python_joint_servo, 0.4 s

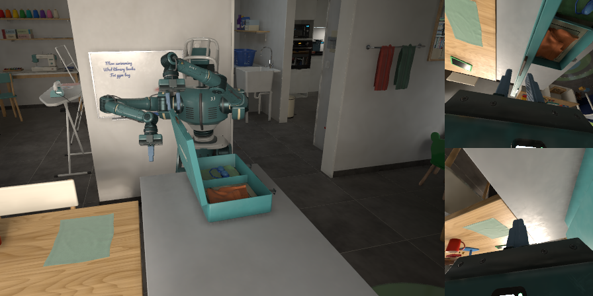R joints 105 64 -108 130 -117 67 -114, 453 -226 933, 53 6 -85, -11 99 0, 0. L joints 124 -21 -83 26 87 -104 64, 543 -84 1216, 41 10 -91, -30 95 -3, 30. Torso joints 338. Base. Camera 1889 144 1550, -93 -1 -36, -1 100 0
right.servo_j([1.831, 1.120, -1.880, 2.273, -2.047, 1.173, -1.983])
right.gripper.move(0.000)
left.servo_j([2.159, -0.363, -1.457, 0.461, 1.522, -1.811, 1.114])
left.gripper.move(0.030)
torso.move(0.338)
base.move(0.000, 0.000, 0.000)

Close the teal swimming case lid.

right.servo_j([1.831, 1.121, -1.880, 2.273, -2.047, 1.173, -1.983])
left.servo_j([2.100, -0.300, -1.467, 0.600, 1.509, -1.827, 1.168])
left.gripper.move(0.014)
